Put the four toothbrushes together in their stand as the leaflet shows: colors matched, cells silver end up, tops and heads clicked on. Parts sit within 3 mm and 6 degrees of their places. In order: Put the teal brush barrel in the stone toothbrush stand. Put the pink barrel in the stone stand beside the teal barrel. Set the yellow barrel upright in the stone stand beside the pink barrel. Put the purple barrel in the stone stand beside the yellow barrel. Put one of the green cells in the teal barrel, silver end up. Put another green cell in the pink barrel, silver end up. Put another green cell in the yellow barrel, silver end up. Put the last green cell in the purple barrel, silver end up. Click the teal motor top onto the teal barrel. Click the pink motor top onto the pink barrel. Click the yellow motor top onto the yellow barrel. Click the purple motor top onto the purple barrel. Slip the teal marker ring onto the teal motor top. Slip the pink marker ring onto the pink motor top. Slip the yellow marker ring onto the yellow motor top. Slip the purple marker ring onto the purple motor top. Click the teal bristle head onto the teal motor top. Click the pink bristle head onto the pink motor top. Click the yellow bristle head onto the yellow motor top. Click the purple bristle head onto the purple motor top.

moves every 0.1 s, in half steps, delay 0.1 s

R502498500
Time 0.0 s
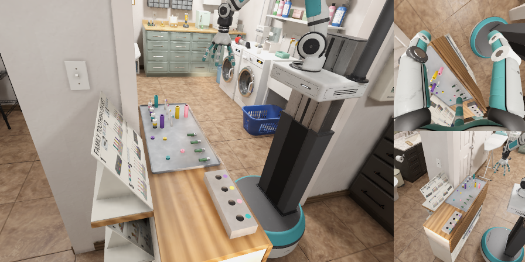C531 R537576575500600500537500407158t500410647i585472647m553573647r447573647l415472647e608453535

R498500500t500504500i496501500m498497500r502497500l504501500
R494502498500502500500t500507500i493502500m496494500r504494500l507502500
R480512493500506500500t500510500i491503500m494492500r506492500l509503500
R459524488500510500500t500510500i490503500m494492500r506492500l510503500
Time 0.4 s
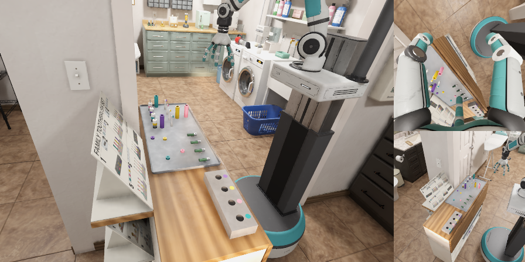C531 R535577575500600500535500406149t500417647i579474647m549567647r451567647l421474647e606453535

R437536484500516500500t500509500i490503500m494491500r506491500l510503500
R421544481500524500500t500506500i490504500m494491500r506491500l510504500
R414548477500530502500t500505500i490504500m494491500r506491500l510504500
R414548477500532502500t500505500i490504500m493491500r507491500l510504500
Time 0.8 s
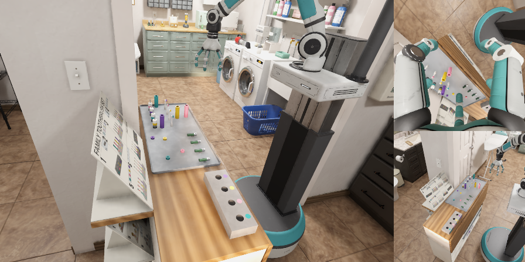C531 R521585571501600500522500402128t500426647i568478647m542558647r458558647l432478647e596458538

R419544479500534502500t500507500i490503500m493491500r507491500l510503500
R423542481500536502500t500508500i489503500m493491500r507491500l511503500
R425542480500536502500t500508500i489503500m493491500r507491500l511503500
R427542480500534502500t500508500i489503500m493491500r507491500l511503500
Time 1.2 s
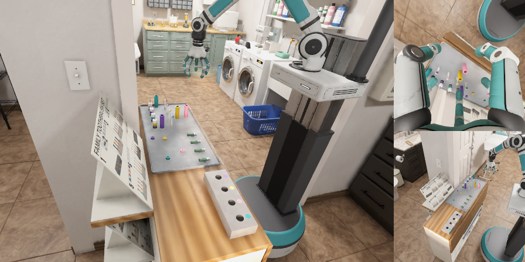C531 R503596566501600500495500400105t500434647i556482647m534547647r466547647l444482647e580469539

R427542480500534502500t500509500i489504500m493491500r507491500l511504500
R425542478500534502500t500509500i489504500m493490500r507490500l511504500
R423542479500534502500t500509500i489504500m493490500r507490500l511504500
R419544479500536502500t500509500i488504500m493490500r507490500l512504500
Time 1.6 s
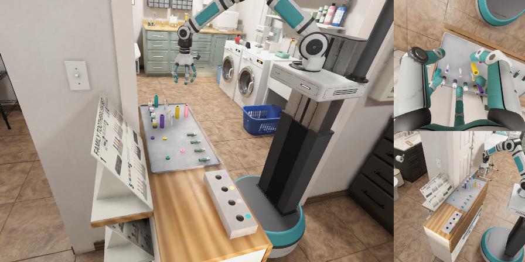C531 R483607560501600500466500406077t500446647i542487647m525535647r475535647l458487647e564486539

R417546479500534502500t500510500i488504500m493490500r507490500l512504500
R416548477500530502500t500511500i488504500m493490500r507490500l512504500
R429548480500524502500t500512499i494502499m496495499r504495499l506502499
R445546485500518502500t500512499i494502499m497495499r503495499l506502499
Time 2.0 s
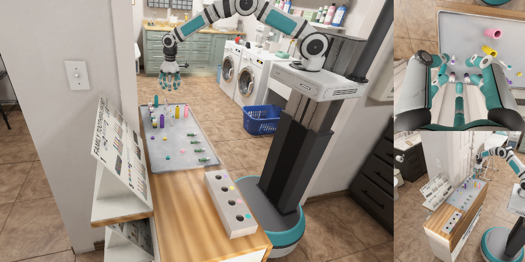C531 R467616556501600500447500415054t500457647i530490647m518525647r482525647l470490647e555501537

R467534492500512502500t500511500
R488520497t500505500i499500500m499499500r501499500l501500500
R498508498500502502500t500507497i487504495m491489495r509489495l513504495
Rt500501500i499500500m499500500r501500500l501500500
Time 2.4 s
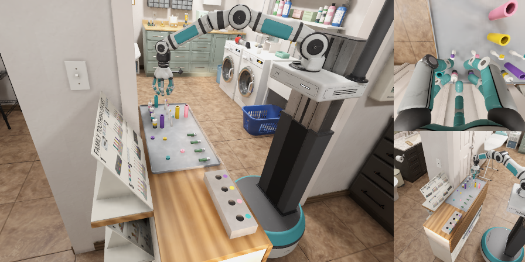C531 R460623554501600500441500420041t500469647i526492646m516522646r484522646l474491646e550516536

Rt500502500m501500500r499500500
Rt500509497i490503495m494491495r506491495l510503495
Rt500500501i503499501m502502501r498502501l497499501
Rt500499501i502499501m501502501r499502501l498499501
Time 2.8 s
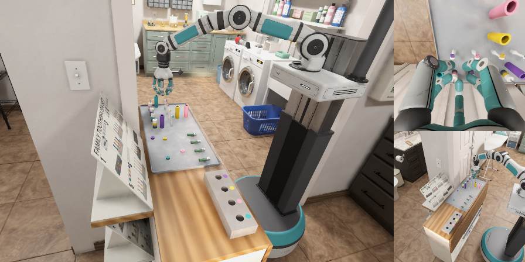C531 R460624554500600500440500420027t500475644i519494644m512516643r488516643l481494644e550516536

R504496500t500497503i508498504m505507504r495507504l492498504
R506494500t500500501i504499502l496499502
hold
hold
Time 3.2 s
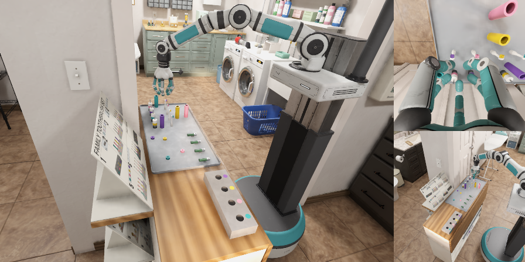C531 R461623554500600500440500420037t500473647i525492647m515521647r485521647l475492647e550515536

hold
B501499500
B505490500
B511477500
B516467500
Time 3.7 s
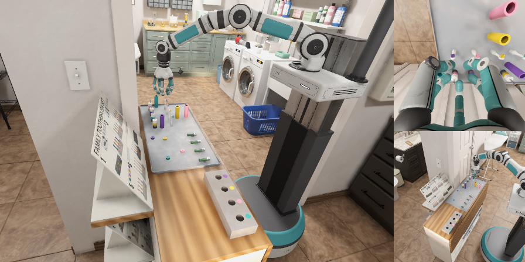C531 R460623555500600500440500420037t500473647i525492647m516521647r484521647l475492647e549515537

B517466500
B513475500
hold
hold
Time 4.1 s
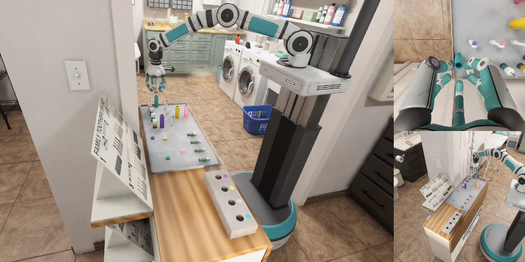C531 R447624566501600500440500420037t500473647i525492647m516521647r484521647l475492647e538515547

hold
hold
hold
hold
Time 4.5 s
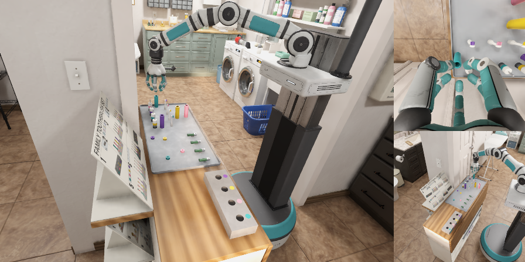C531 R449623564500600500440500420037t500473647i525492647m516521647r484521647l475492647e538515547

hold
hold
hold
hold
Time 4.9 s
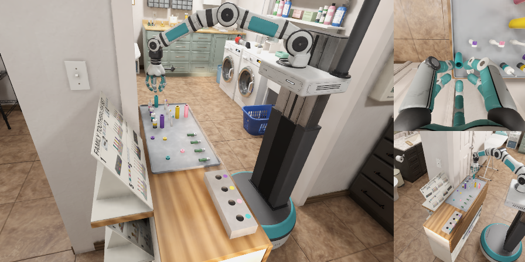C531 R448623565500600500440500420037t500473647i525492647m516521647r484521647l475492647e538515547

hold
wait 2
R502500500
R502508500
R502526500
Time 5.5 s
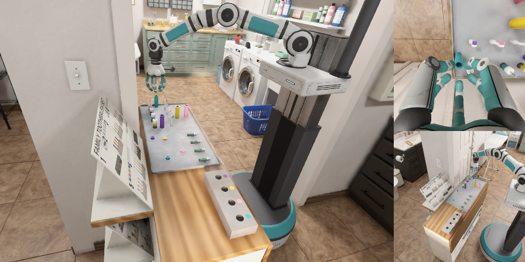C531 R448624565500600500440500420037t500473647i525492647m516521647r484521647l475492647e538515547

R502544502
R504552502
R504548500
R504530498
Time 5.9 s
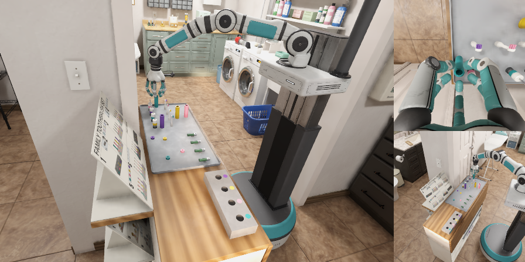C531 R448634565500600500440500420037t500473647i525492647m516521647r484521647l475492647e537522548

R502512500
R502502500
hold
hold
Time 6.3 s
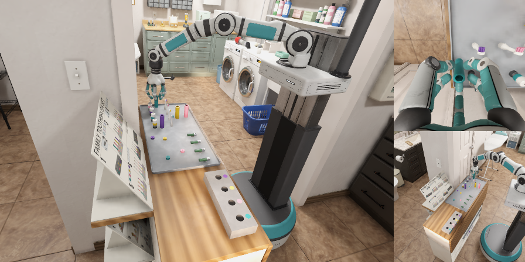C531 R448637565500600500440500420037t500473647i525492647m516521647r484521647l475492647e536526548

Rt500504500i496501500m498497500r502497500l504501500
Rt500506500i495501500m497496500r503495500l505502500
Ri495502500m497495500r503495500l505502500
Rt500506500i495502500m496495500r504495500l505502500
Rt500506500i495502500m496495500r504495500l505502500
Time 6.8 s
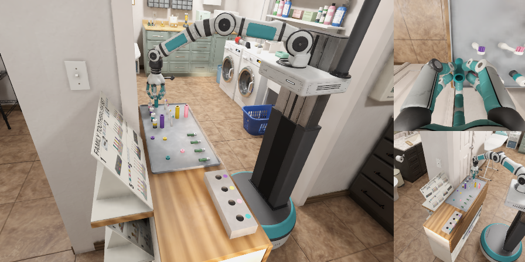C531 R448637565500600500440500420027t500478647i521493647m513518647r487517647l479494647e536526548

Rt500506500i495502500m496495500r504495500l506501500
Rt500506499i494502499m496495499r504495499l506502499
Rt500504498i495501497m497495497r504495497l505501497
Rt500510494i487504492m491488491r509488491l513504492
Rt500515490i480506486m487482485r513481485l521507486
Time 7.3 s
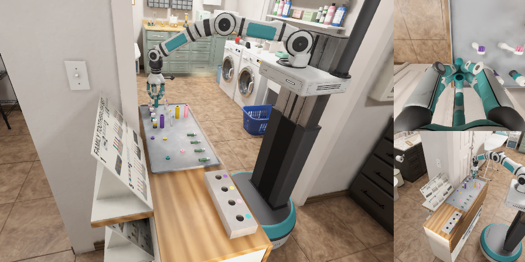C531 R448637565500600500440500420020t500483648i517495648m511515648r489515648l483495648e536525548

R502494500t500517489i478507485m486481484r514480484l522508485
R504488498t500516490i479507486m487481486l521508486
R506470494t500516491i480507487
R509444485
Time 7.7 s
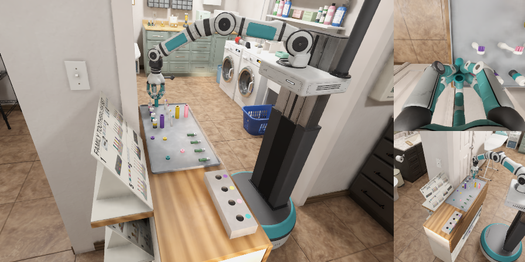C531 R448636565500600500440500420017t500484646i516494646m509514646r490514647l484494646e536525548

R518428465
R532432438
R541444417
R545458409
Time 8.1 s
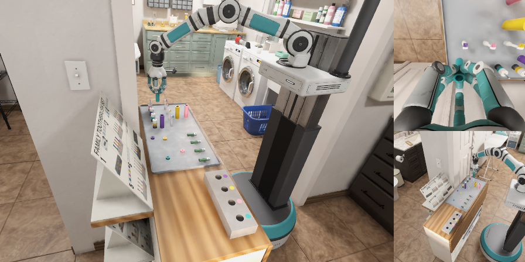C531 R452623558500600500440500420017t500484646i516494646m510514646r490514647l484494646e539508544

R546472405
R546484403
R548490401
R548492401
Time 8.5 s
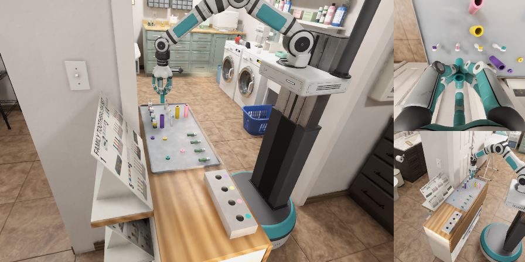C531 R463617534500600500440500420017t500484646i516494646m510514646r490514647l484494646e546491531

R548494403i480508487r513480485l521509486
R548498403
R548498403
R546496403
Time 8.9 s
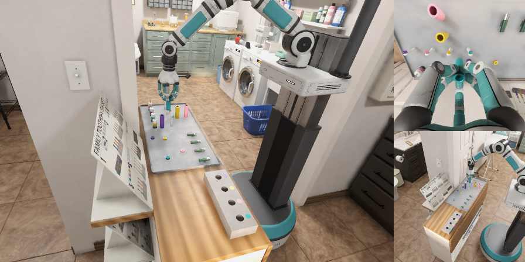C531 R473616515500600500440500420017t500484646i516495646m510514646r490514647l484495646e549486523

R546496403
R548498403
R548498403
R546496403
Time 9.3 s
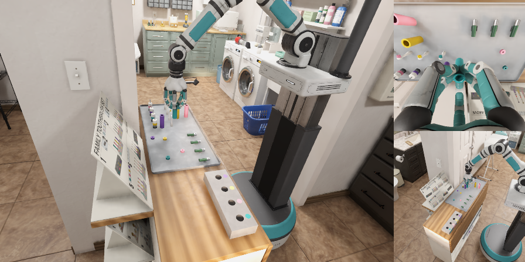C531 R483616493500600500440500420017t500484646i516495646m510514646r490514647l484495646e554482512

R548498403
R546498403
R546496405
R548496405i480508488m488481486r512479485l520510486
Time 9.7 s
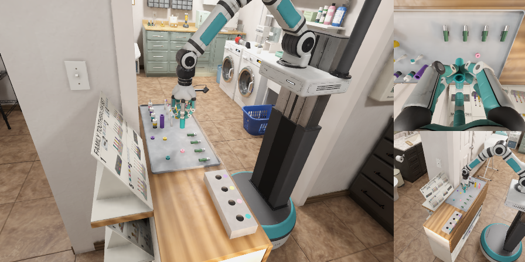C531 R494616471500600500440500420017t500484646i516495646m510514646r490514647l484495646e559481501

R548498405
R546498405
R546496405
R546496405
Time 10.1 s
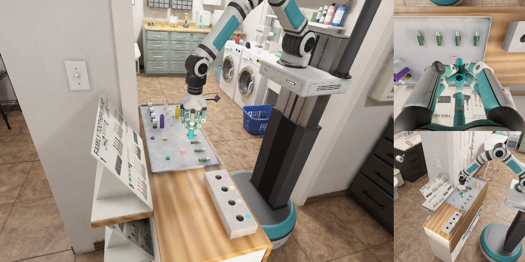C531 R506615447500600501440500420017t500484646i516495646m510514646r490514647l484495646e566482488

R546498405
R546498405
R546496405
R546496405
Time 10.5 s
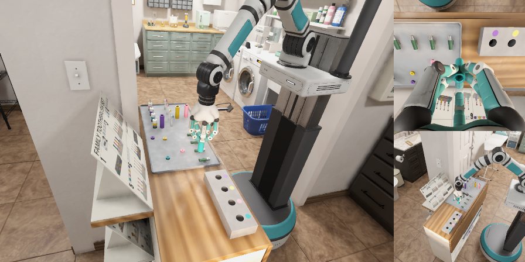C531 R517615426500600501440500420017t500484646i516495646m510514646r490514647l484495646e572485478

R546496405
R548498405
R546496403
R546496405
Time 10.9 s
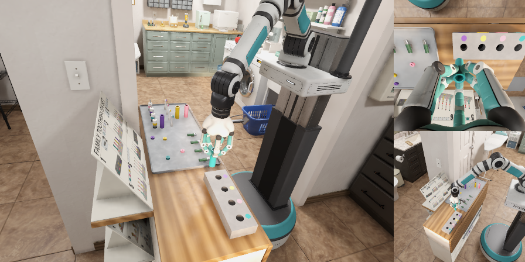C531 R526615406500600501440500420017t500484646i516495646m510514646r490514647l484495646e576490470

R546498405
R548498405
R548496405
R546496405
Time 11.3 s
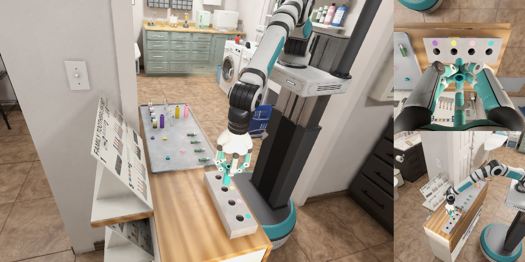C531 R537615385500600501440501420017t500484646i516495646m510514646r490514647l484495646e581500460

R541508417
R532524436
R520530461
R509522485
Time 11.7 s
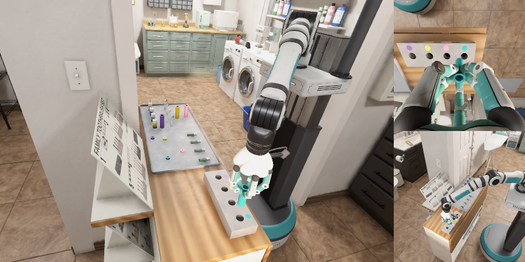C531 R546618366500600501440501420017t500484646i516495646m510514646r490514647l484495646e586516452

R502508500
hold
hold
R502498504
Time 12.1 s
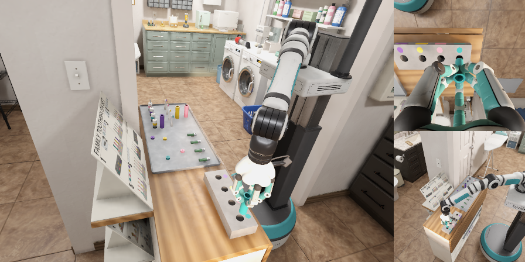C531 R547621364500600500440500420017t500484646i516495646m510514646r490514647l484495646e586521451

hold
hold
hold
hold
R500496506
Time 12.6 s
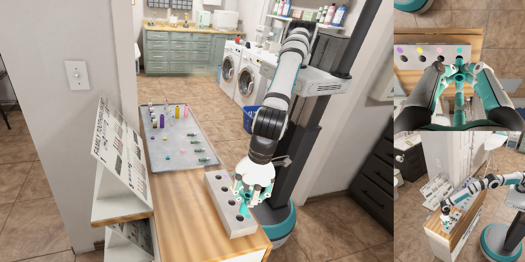C531 R547621364500600500440500420017t500484646i516495646m510514646r490514647l484495646e586521451

R500496508
hold
hold
hold
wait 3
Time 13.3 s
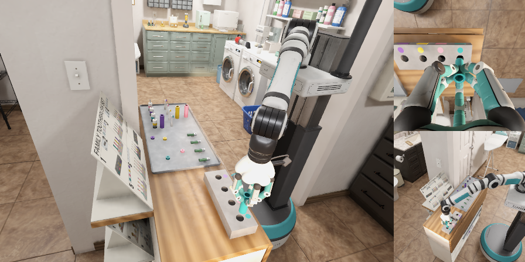C531 R547621364500600500440500420017t500484646i516495646m510514646r490514647l484495646e586520451

R500500502
R498506500
R498516500
R498524500
R500522500
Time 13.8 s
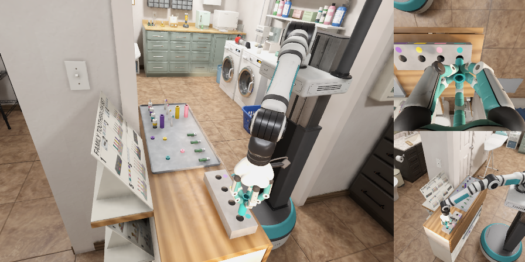C531 R546623364500600500440500420017t500484646i516495646m510514646r490514647l484495646e586523451

R500510502i480508487m489481487r511478484l520511487
hold
hold
hold
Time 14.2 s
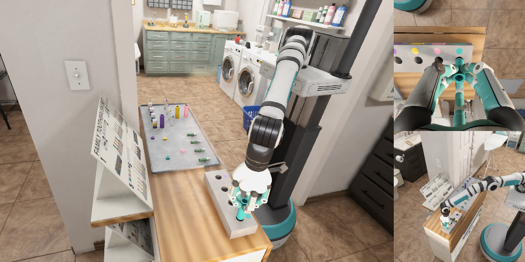C531 R546627363500600500440500420017t500484646i516495646m510513646r490513647l484495646e586526450

hold
R502500504
R502504504500500502500
R502506504
R502506504
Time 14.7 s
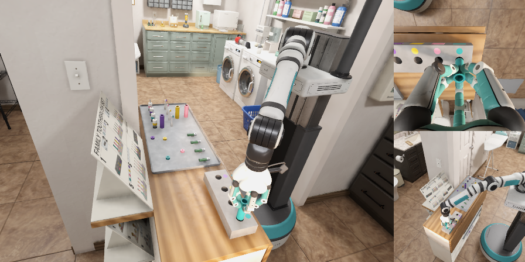C531 R546627363500600500440500420017t500483646i516495646m510513646r490513647l484495646e586526450

R502508504
R502508504
R500508504
R500508504
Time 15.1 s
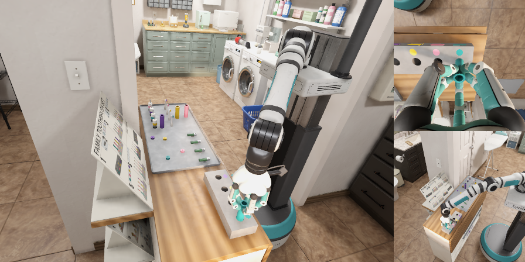C531 R546630364499600500440500420017t500483646i516495646m510513646r490513647l484495646e586528450

R502508504
R502508504
R502508504
R500510504m488482487r512478484l520509486
